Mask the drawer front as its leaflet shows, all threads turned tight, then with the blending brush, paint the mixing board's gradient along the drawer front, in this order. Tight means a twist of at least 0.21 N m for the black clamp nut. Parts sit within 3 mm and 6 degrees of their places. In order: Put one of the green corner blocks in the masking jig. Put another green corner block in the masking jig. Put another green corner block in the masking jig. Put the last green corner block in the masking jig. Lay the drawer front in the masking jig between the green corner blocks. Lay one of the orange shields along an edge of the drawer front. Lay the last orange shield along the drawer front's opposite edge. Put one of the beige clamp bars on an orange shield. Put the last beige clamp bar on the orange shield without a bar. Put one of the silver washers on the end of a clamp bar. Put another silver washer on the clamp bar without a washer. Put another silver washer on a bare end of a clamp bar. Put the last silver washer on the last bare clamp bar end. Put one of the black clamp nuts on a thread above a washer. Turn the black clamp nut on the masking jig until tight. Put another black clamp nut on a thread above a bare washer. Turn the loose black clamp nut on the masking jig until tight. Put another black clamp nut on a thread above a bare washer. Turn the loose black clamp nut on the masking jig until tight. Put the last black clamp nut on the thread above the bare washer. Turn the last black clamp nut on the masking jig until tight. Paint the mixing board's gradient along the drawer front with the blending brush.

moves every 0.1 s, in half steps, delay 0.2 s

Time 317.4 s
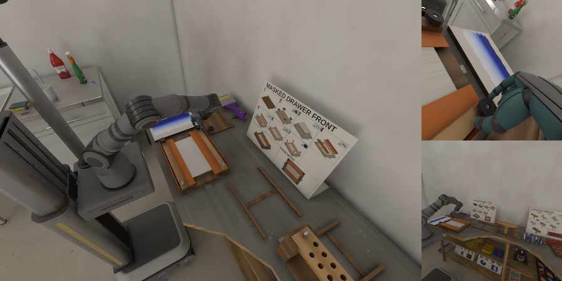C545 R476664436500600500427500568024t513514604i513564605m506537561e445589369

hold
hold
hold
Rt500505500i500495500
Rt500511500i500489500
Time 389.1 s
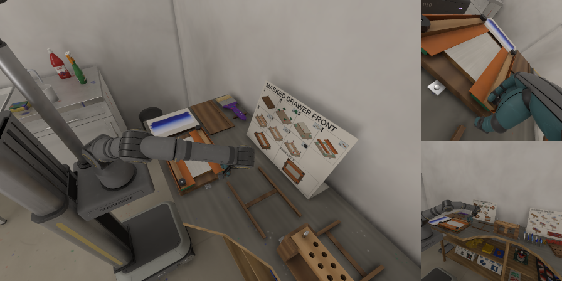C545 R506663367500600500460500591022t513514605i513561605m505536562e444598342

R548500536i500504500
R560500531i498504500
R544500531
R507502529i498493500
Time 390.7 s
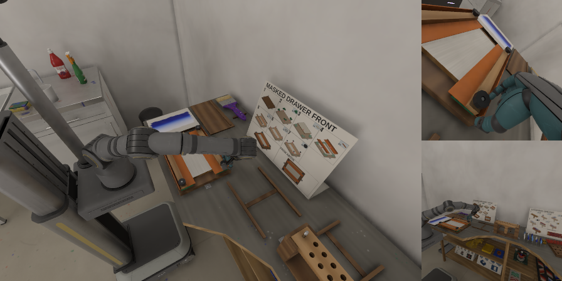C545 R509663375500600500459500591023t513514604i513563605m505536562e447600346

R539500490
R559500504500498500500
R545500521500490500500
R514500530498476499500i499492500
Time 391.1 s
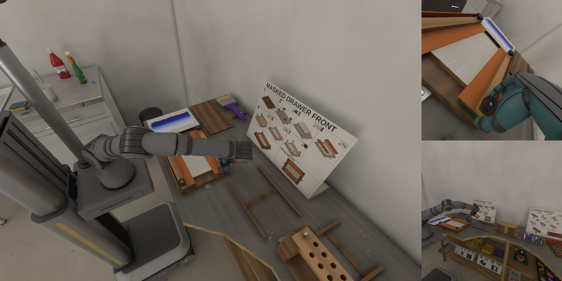C545 R507663372500600500459500591026t513514605i513570605m505536562e445597344

R481500523498454499500i500492500
R464498512500434500500i500498500
R467500502500428500500
R478504498500434500500i500501500
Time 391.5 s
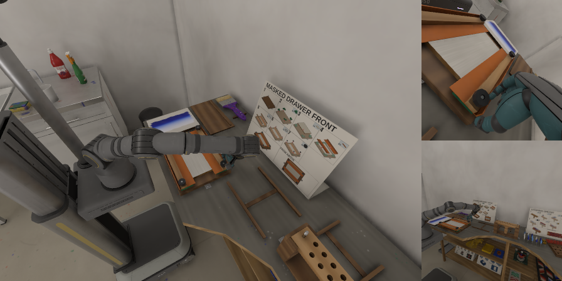C545 R510663376500600500447500585023t513514604i513563605m505536562e449602348

R490506500499454502500
R497508500
hold
R500504500500496500500
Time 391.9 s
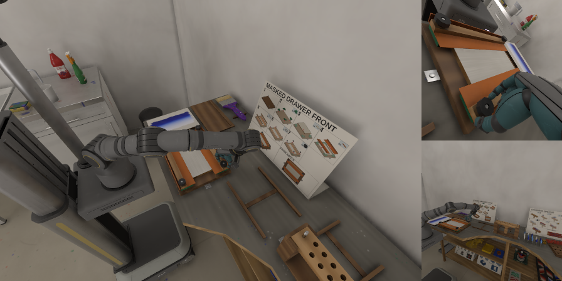C545 R506663376500600500423500564023t513514605i513564605m505536562e452604352

hold
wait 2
Rt500503500i500498500
Rt500508500i500492500
Rt500504500i500495500
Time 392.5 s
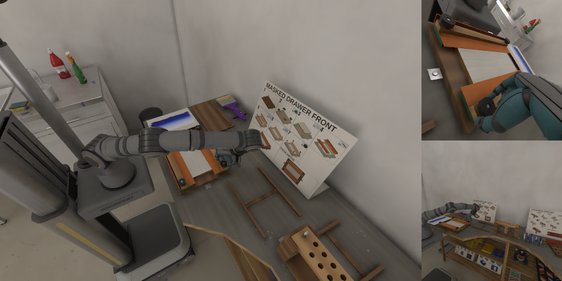C545 R506664376500600500421500561023t513514605i513564605m505536562e452606353

Rt501509498i501491498m500500499
Rt500501500i500499500m500500501
hold
Rt501512497i502488497m500500499
Rt502524492i503476492m500500497
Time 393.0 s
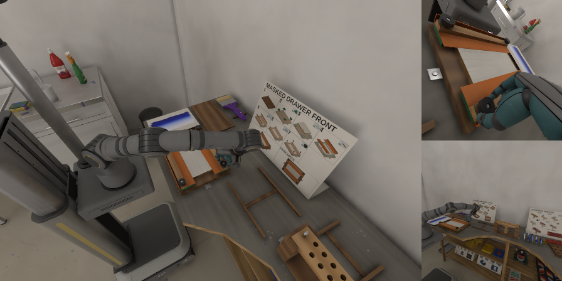C545 R506664376500600500421500561015t513520604i513559605m505536562e452606353

Rt504531487i505470487
R500498500500502500500t503530487m500500497
R500498500500512500500t504531487i506470487m500500497
R498498499500524500500
R498498499500534500500i506470486m500500497
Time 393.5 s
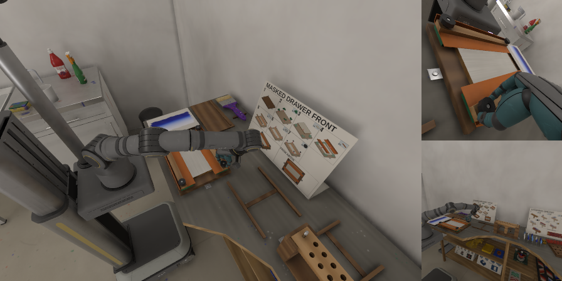C545 R506664376500600500421500561011t513523604i512556605m505536559e452606353

R498498499500540500500
R500498500500542500500
R500498500500542500500m500500498
R500498500500542500500
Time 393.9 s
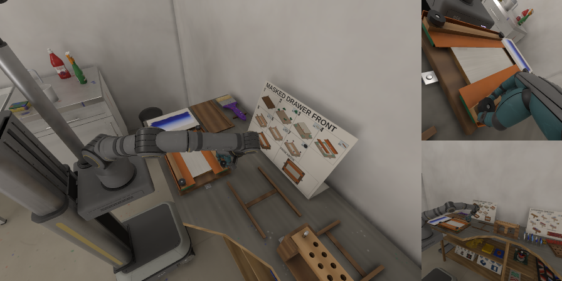C545 R506664376500600500430500572011t512522604i512556605m505536556e450603350

R500498500500542500500
R500498500500542500500m500501499
R500498500500542500500
R500498500500542500500
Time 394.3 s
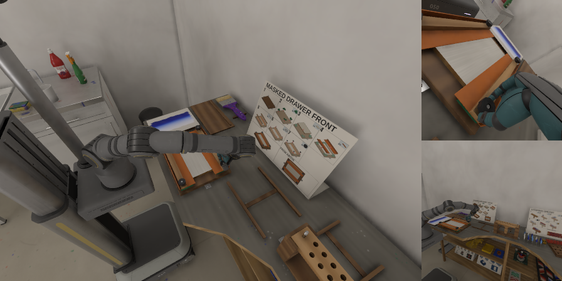C545 R506664376500600500447500585011t512522604i512556605m505536554e447599347

R500498500500542500500
R500498500500542500500
R501498498500542500500
R501498498501542498500
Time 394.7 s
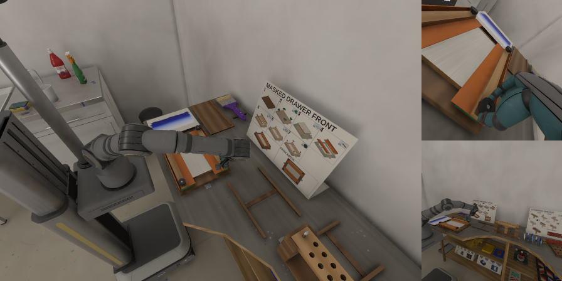C545 R506664376500600500467500594012t511522604i513556605m505537553e443595344

R501498498501540498500
R501498498500530500500
R501498498500520500500
hold
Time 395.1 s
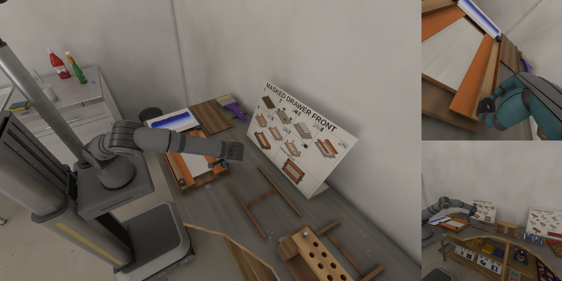C545 R506664376500600500488500599012t510522604i513556605m505537553e439590343

Rt508531486m500501499
hold
hold
R503498500500488500500t507524491i504477491
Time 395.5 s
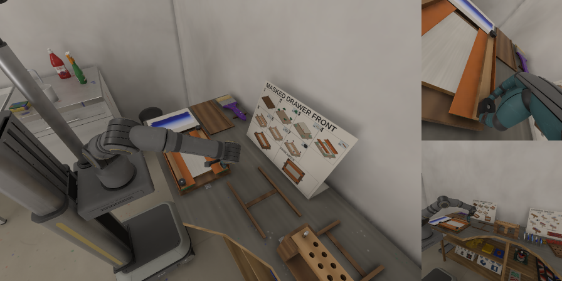C545 R506664376500600500496500600012t510523604i513556605m505537553e438589343

R503498500500476500500t502508498i501492498
R503498500500466500500t499499500i499500500
R500498500500462500500t498498500i496501500
R500500500500460500500t498498500i499501500
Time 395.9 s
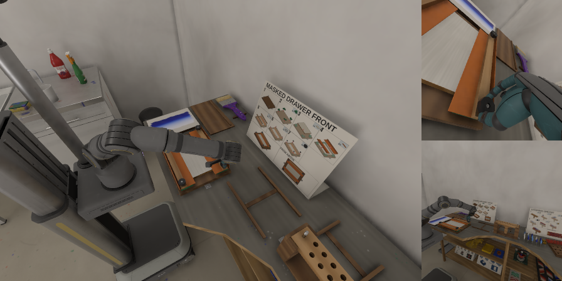C545 R507664376500600500492500600012t512523604i517557605m505538552e439590343

R500500500500458500500t499498500i499501500
R500500500500450500500t500493500i500505500m500499502
R500500500500442500500t501494500i499507499m500499505
R500500500500434500500t502495500
